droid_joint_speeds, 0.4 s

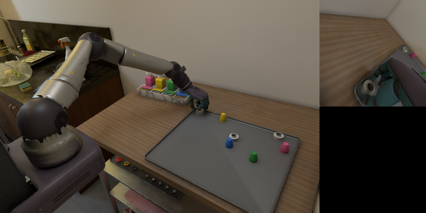R joints -28 77 -52 71 25 35 61, 686 -93 28, 0 0 -100, 41 -91 0, 21, tips 15 21 124, 15 71 126, 6 43 74, -10 41 65, -21 39 60. Torso joints 771. Base. Camera -98 -552 627, 63 57 -53, 62 -78 -11

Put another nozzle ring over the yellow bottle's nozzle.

[0.00, 0.01, 0.00, -0.01, 0.00, -0.01, 0.01, 0.97, 0.001, 0.013, -0.002, 0.001, -0.016, -0.004, 0.000, 0.000, -0.003, 0.000, 0.000, 0.000, 0.000, 0.000, -0.003, 0.000, 0.000, 0.000, 0.000]
